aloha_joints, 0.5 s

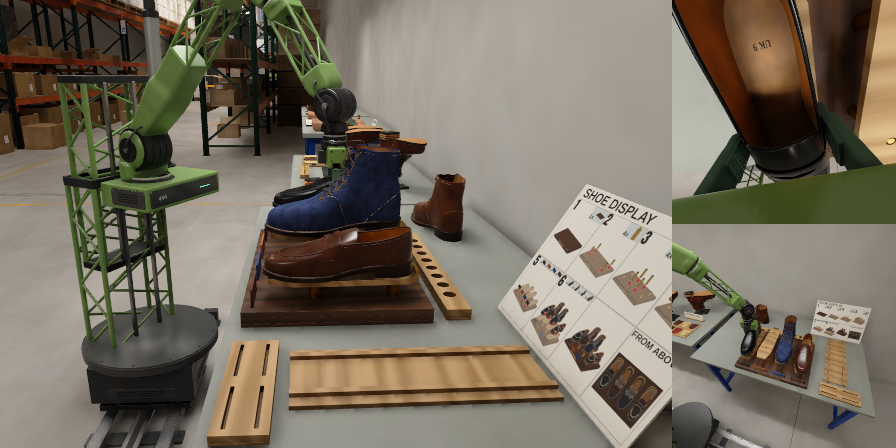R joints 4 36 110 1 34 -38, 798 -51 143, 0 1 -100, 55 -83 -1, 75. Torso joints 595. Base. Camera 1380 -1245 467, -42 86 -29, 90 44 1
[0.071, 0.635, 1.920, 0.011, 0.586, -0.665, 0.72, 0.595, 0.000, 0.000, 0.000]

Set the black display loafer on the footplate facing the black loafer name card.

[0.082, 0.652, 1.913, 0.004, 0.574, -0.608, 0.67, 0.595, 0.000, 0.000, 0.000]
